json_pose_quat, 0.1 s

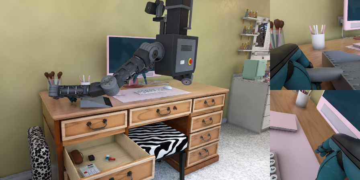R 440 -140 908, -4 12 -99, 86 51 3, 96, tips 15 -12 123, 21 106 124, 4 106 125, -13 107 122. L 482 519 856, 1 -65 -76, -83 42 -36, 0, tips 13 -35 122, 20 -46 124, 5 -47 123, -12 -44 119. Base. Camera -759 1232 1250, 66 -72 -22, -73 -68 3
{"right": {"position": [0.440, -0.140, 0.908], "rotation": [0.048, -0.493, -0.867, -0.045], "gripper": 0.096, "thumb": [0.015, -0.012, 0.123], "index": [0.021, 0.106, 0.124], "middle": [0.004, 0.106, 0.125], "ring": [-0.013, 0.107, 0.122]}, "left": {"position": [0.482, 0.519, 0.856], "rotation": [0.160, 0.445, -0.826, 0.305], "gripper": 0.000, "thumb": [0.013, -0.035, 0.122], "index": [0.020, -0.046, 0.124], "middle": [0.005, -0.047, 0.123], "ring": [-0.012, -0.044, 0.119]}, "base": [0.000, 0.000, 0.000]}

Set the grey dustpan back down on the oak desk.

{"right": {"position": [0.441, -0.139, 0.908]}, "left": {"position": [0.482, 0.519, 0.857], "rotation": [0.162, 0.445, -0.826, 0.306], "gripper": 0.021, "thumb": [0.015, -0.020, 0.123], "index": [0.021, -0.068, 0.124], "middle": [0.005, -0.064, 0.124], "ring": [-0.013, -0.066, 0.122]}}
